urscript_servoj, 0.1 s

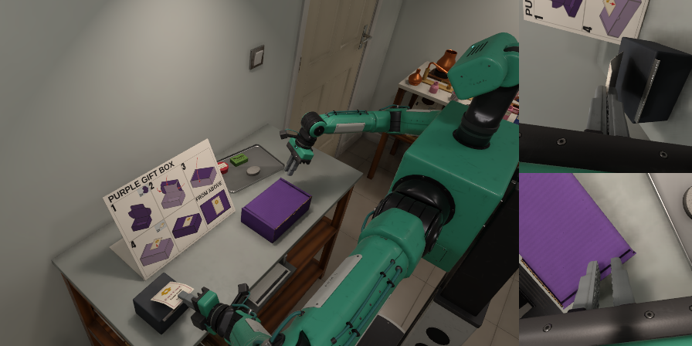R joints 51 37 -65 107 60 -79 1, 559 -102 146, 16 27 -95, 87 -50 0, 14. L joints -6 92 -52 116 -61 -46 55, 463 523 145, 95 2 -32, -32 -2 -95, 0. Torso joints 750. Base. Camera 16 889 1082, 43 -63 -65, -78 -62 9
servoj([0.8839, 0.6397, -1.1346, 1.8680, 1.0435, -1.3841, 0.0246]) # right
rq_move(223) # right
servoj([-0.1075, 1.6094, -0.9038, 2.0227, -1.0652, -0.8097, 0.9647]) # left
rq_move(255) # left
set_torso([0.750])
set_base([0.000, 0.000, 0.0000])

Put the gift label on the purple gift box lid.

servoj([-0.0970, 1.5714, -0.8906, 2.0834, -1.0039, -0.8285, 0.8467]) # left
set_base([0.000, 0.000, 0.0002])
